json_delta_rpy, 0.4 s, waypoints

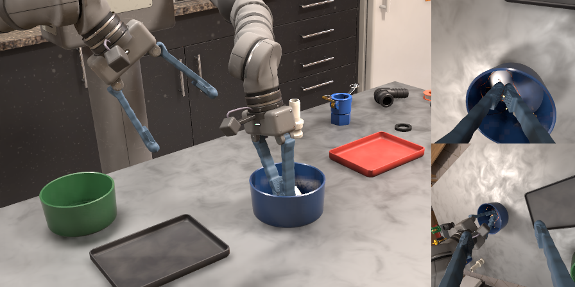R 699 -188 1040, 22 51 -83, -16 -83 -54, 110. L 734 -9 849, 25 2 -97, -97 0 -25, 0. Camera 1473 -610 1380, -78 48 -41, 56 83 -7

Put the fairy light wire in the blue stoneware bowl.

{"right": {"position": {"x": -0.2, "y": -0.1, "z": -0.2}, "rotation": {"roll": -0.1, "pitch": 0.2, "yaw": 0.1}}, "left": {"position": {"x": 2.4, "y": -9.8, "z": -12.3}, "rotation": {"roll": 0.3, "pitch": -1.7, "yaw": -5.5}}}
